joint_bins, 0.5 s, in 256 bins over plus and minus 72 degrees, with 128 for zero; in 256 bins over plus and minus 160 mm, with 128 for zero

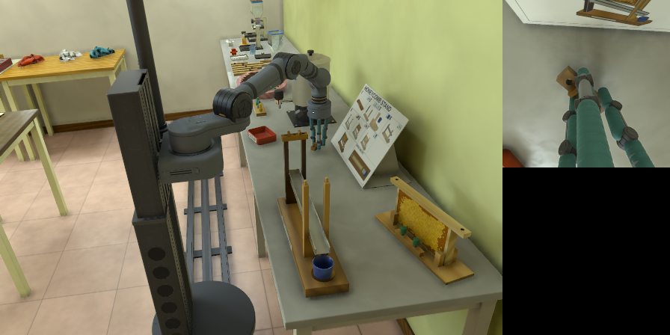R joints -17 -24 71 55 -17 63 -22, 583 374 39, 1 1 -100, 73 -69 0, 33. Torso joints 783. Base. Camera 169 -1244 865, 6 87 -49, 99 -10 -7

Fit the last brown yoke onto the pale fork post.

129 127 127 128 128 130 128 50 131 128 128 128
